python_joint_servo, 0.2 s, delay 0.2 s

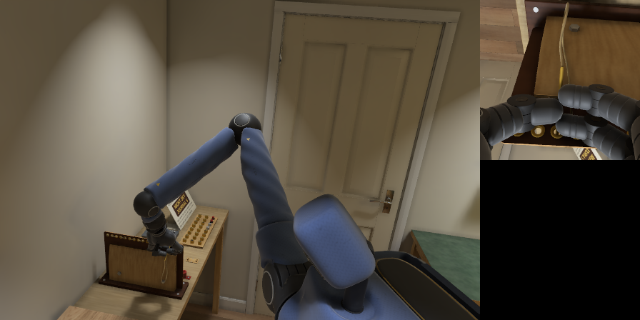R joints 2 125 -25 125 -78 -2 143, 361 -794 209, -22 -47 -86, 91 -42 0, 0, tips 0 -9 158, 15 8 160, -15 7 160. Torso joints 646. Base. Camera 442 475 1073, -26 -91 -33, -97 25 7
arm.servo_j([0.041, 2.173, -0.442, 2.175, -1.363, -0.034, 2.496])
arm.gripper.move(0.000)
arm.move_thumb(0.000, -0.009, 0.158)
arm.move_index(0.015, 0.008, 0.160)
arm.move_middle(-0.015, 0.007, 0.160)
torso.move(0.646)
base.move(0.000, 0.000, 0.000)

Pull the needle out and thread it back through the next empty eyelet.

arm.servo_j([-0.208, 2.202, -0.307, 2.205, -1.461, -0.150, 2.670])
arm.move_thumb(0.000, -0.007, 0.157)
arm.move_index(0.015, 0.005, 0.158)
arm.move_middle(-0.015, 0.005, 0.159)
base.move(0.000, 0.000, 0.001)
